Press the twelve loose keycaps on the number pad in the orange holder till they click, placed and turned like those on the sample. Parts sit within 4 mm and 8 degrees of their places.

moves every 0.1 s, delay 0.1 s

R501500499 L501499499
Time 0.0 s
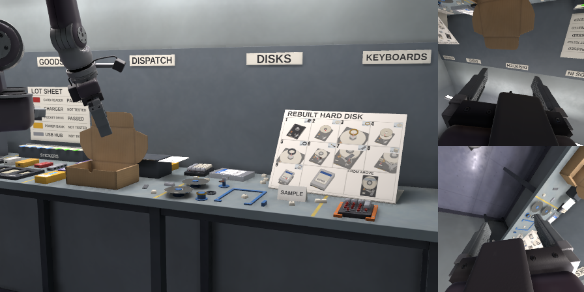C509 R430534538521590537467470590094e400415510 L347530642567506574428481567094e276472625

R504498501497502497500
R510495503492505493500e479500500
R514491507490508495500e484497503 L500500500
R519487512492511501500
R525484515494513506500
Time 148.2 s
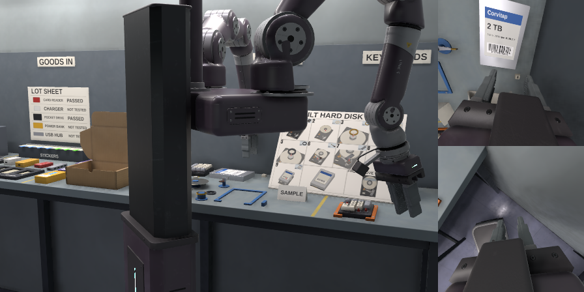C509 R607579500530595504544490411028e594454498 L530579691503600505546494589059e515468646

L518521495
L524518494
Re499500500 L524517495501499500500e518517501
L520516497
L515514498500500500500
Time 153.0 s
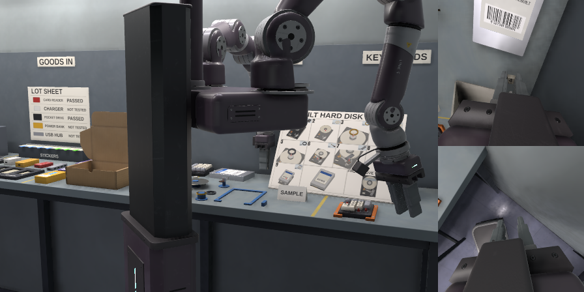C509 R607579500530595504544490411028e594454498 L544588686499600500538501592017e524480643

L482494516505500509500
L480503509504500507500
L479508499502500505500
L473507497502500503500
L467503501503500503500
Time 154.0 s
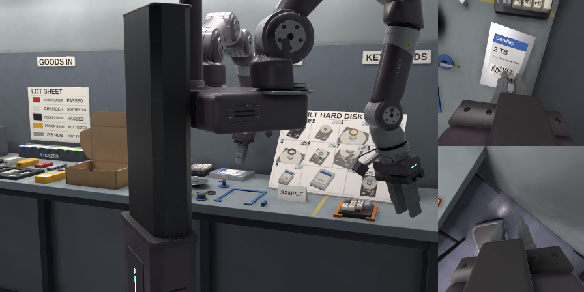C509 R607579500530595504544490411028e594454498 L520584692483598512540496592017e516474645

L508488445502525494500
L510494434500521490500
L512497430497513488500
L515499430496512490500
L517500432497517494500
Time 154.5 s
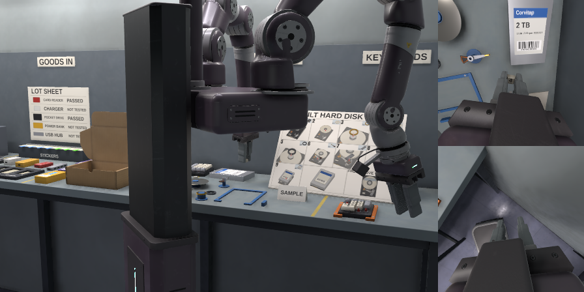C509 R607579500530595504544490411028e594454498 L525579665500598517567487573017e515458632

L518500436498528499500
L519500441499538502500
L523500445500543503500e515498467
L526500446500543503500e519498469
L530500447500542502500e523498471
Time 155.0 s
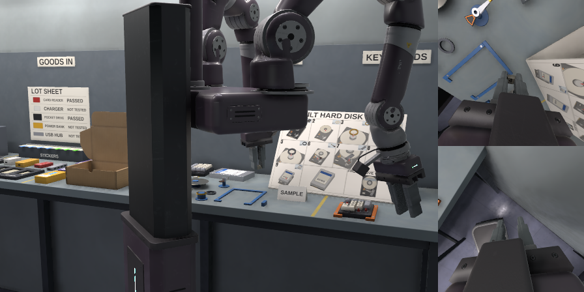C509 R607579500530595504544490411028e594454499 L536579632509599512595488528017e519456610

L535500449500539501500e526498473
L539500449500532500500e529499473
L544500449499524498500e532500472
L549500451498514497500e536502473
L553500454497505497500
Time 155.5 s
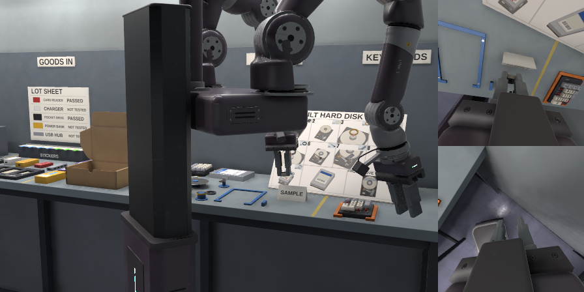C509 R607579500530595504544490411028e594454499 L556579605512599507594490466017e531455593

L556501456497501498500
L557503458497500500500
L555509460497500506500e548515475
L550517464497500511500
L537522469496500511500
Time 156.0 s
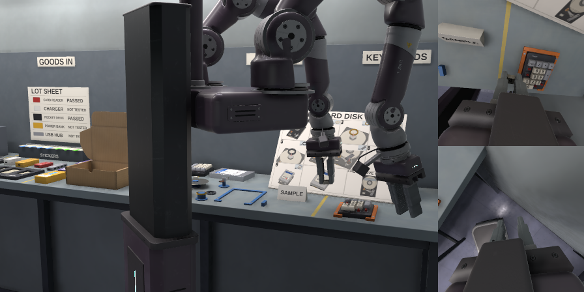C509 R608579500530595504544490411028e594454499 L584581584511599504592491463017e556458580

L519523481497501507500
L506516495
hold
hold
hold
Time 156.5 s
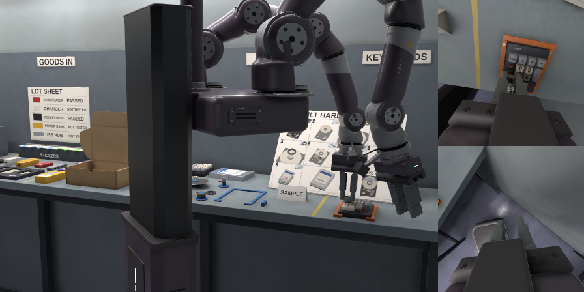C509 R607579500530595504544490411028e593454498 L595589576500600500593500462017e563471575

hold
L499501501
L499502502
L498502502
L498502502
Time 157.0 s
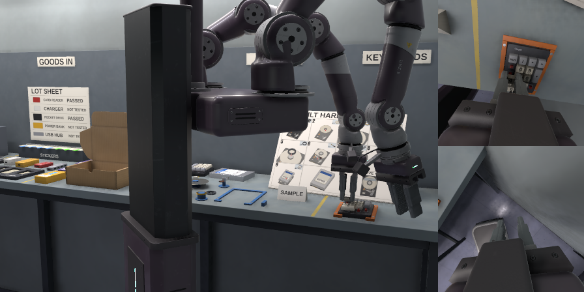C509 R608579500530595504544490411028e593454498 L595590576500600500593500462017e563471575

L498503501
L499504501
L499504500
L498504500
hold
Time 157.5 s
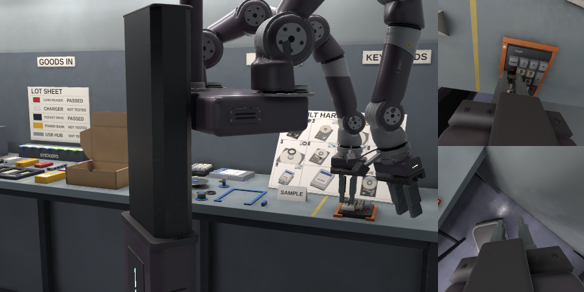C509 R607579500530595504544490411028e593454498 L595592576500600500593500462017e563473576

L499499500
hold
hold
hold
hold
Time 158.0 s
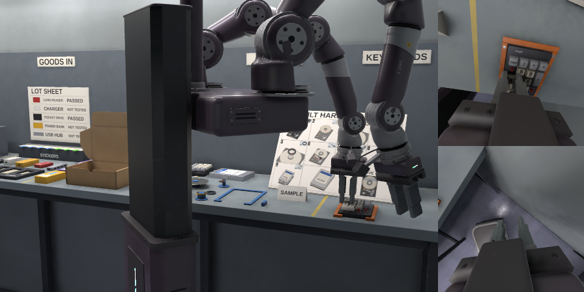C509 R607579500530595504544490411028e593454498 L595592576500600500593500462017e563473575

hold
L498500500500500500510
L498500500500500500504
hold
hold
L499499500
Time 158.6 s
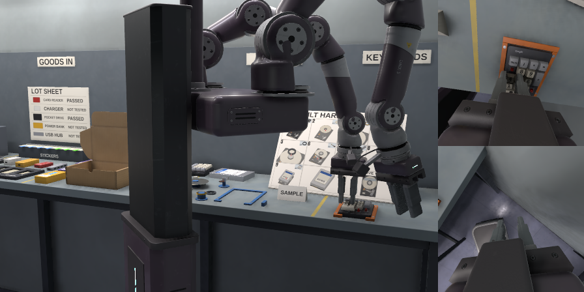C509 R607579500530595504544490411028e593454498 L595592576500600500593500462021e563473575

L499498500
L499496500
L498493500
L499492501
L499495501
hold
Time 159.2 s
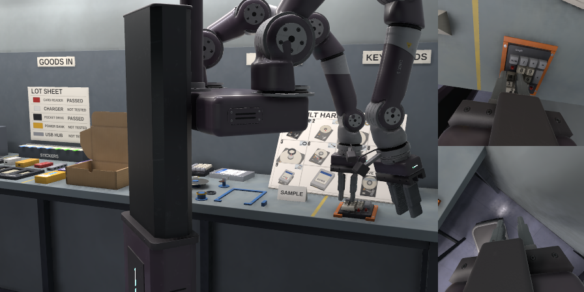C509 R607579500530595504544490411028e593454498 L594590576500600500593500462021e563471575

L499499500
hold
L499499500500500500479
hold
hold
hold
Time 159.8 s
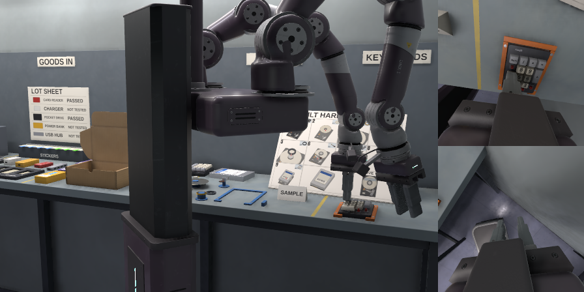C509 R607579500530595504544490411028e593454498 L595589576500600500593500462000e563471575

hold
L499502501
L499506500
L499510500
L498511500
L498509501
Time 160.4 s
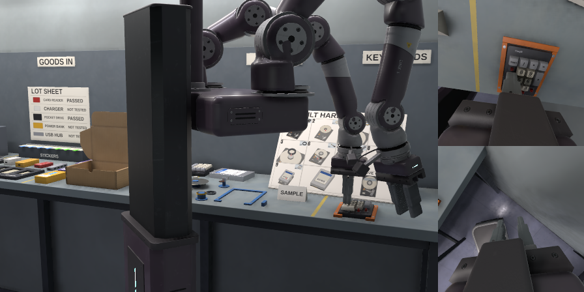C509 R607579500530595504544490411028e593454498 L595592576500600500593500462000e563473575

L497511501
L497513500
L497514500
hold
hold
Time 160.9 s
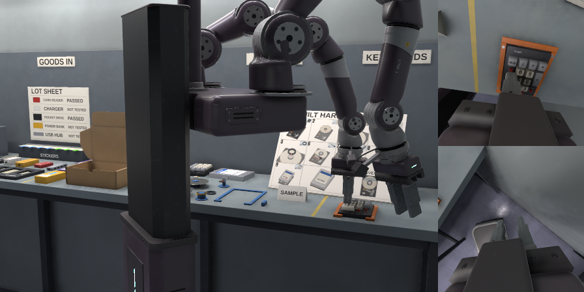C509 R607579500531595504544490411028e593454498 L595592576501600500593499462000e563474576

hold
L496504501
L495492502500499499500
L491476510500495491500
L482462521501491483528
L469469533502490478500
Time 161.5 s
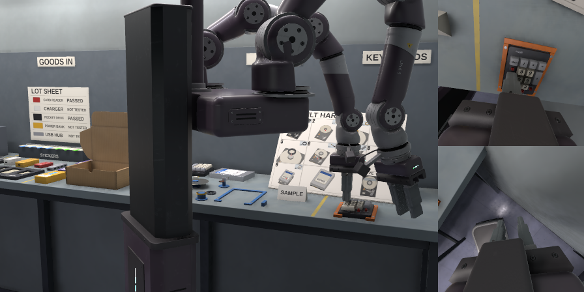C509 R608579500530595504544490411028e593454498 L594588578505600500594495465000e561468577

L461483542503489478500
L456493549503483487500
L455497551500477496500
L453500550499474500500
Re499500500 L451500547499474501500e482498541
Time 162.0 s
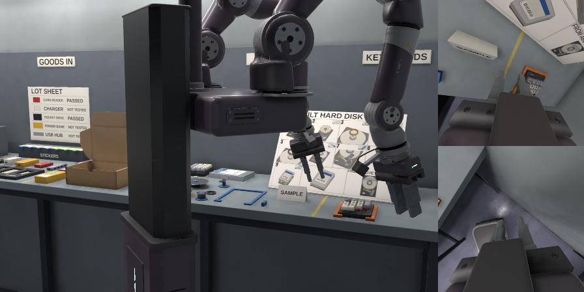C509 R607579500530595504544490411028e593454498 L574579600532594509595469491028e548456592

L449500544499473501500
L447500543498470500500
L446500541498469500500
L444500538498468501500
L442500534499468501500
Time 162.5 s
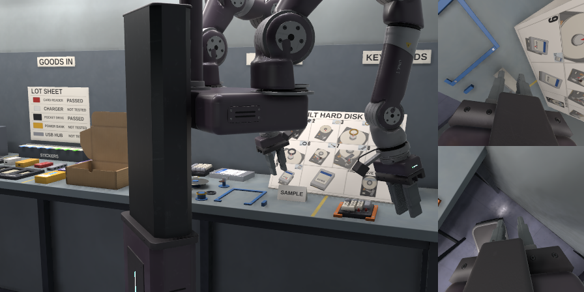C509 R607579500530595504544490411028e593454498 L547579623525595519586469540028e534456614

L441500531499468501500
L439500528498468501500
L438500525498468500500
L436500522500468500500
L434500519501469501500
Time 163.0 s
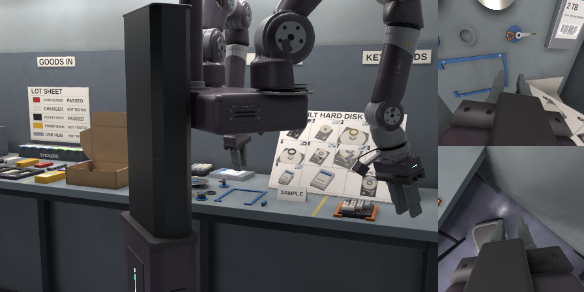C509 R607579500530595504544490411028e593454498 L516579639512596526550472582028e511455629

L434500515501470501500
L433500513501471501500
L433500512500474501500
L435501511497476501500
L444504508490482499500
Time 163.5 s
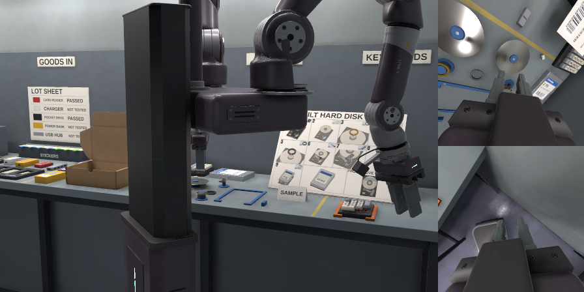C509 R607579500530595504544490411028e593454498 L481579648498596529502471596028e482456633

L454508506484489497500
L461511504481493497500
L471516503485495497500
L482520502490497497500
L491513501
